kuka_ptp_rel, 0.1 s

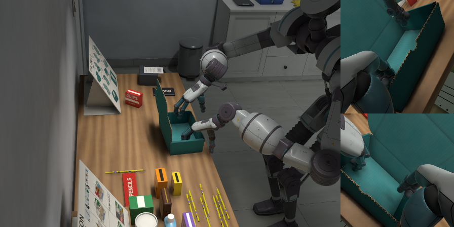R joints 76 36 -61 120 30 -94 55, 659 -61 88, -3 -11 -99, 99 14 -5, 112, tips 21 -8 153, 30 124 155, 6 125 155. L joints 68 47 -58 117 36 -68 27, 670 127 23, 8 12 -99, -85 53 0, 100, tips 21 3 153, 29 -118 154, 6 -118 154. Torso joints 450. Base. Camera 1208 1431 1147, -23 -79 -56, -97 24 7

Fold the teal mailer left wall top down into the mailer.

R: PTP_REL {A1 0.29, A2 0.71, A3 0.71, A4 0.44, A5 1.14, A6 -0.08, A7 -0.41}
R: GRIP(112.7)
L: GRIP(100.1)
L: SET_index({index_x 1.3, index_y -0.3, index_z -0.3})
